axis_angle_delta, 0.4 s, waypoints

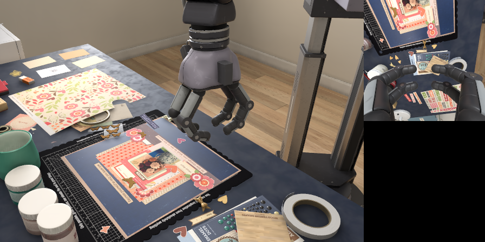R 805 -530 190, 11 7 -99, -54 84 0, 26, tips 18 -21 131, 18 21 130, -18 21 130, -18 -21 130. Camera 1282 -530 517, -84 -9 -54, -10 99 0

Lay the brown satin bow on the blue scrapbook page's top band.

position: 0.0 0.0 -9.7; rotation: 0.54 -0.22 0.81 0.6; gripper: 2.6; thumb: 0.0 0.0 0.0; index: 0.0 0.0 0.0; middle: 0.0 0.0 0.0; ring: 0.0 0.0 0.0
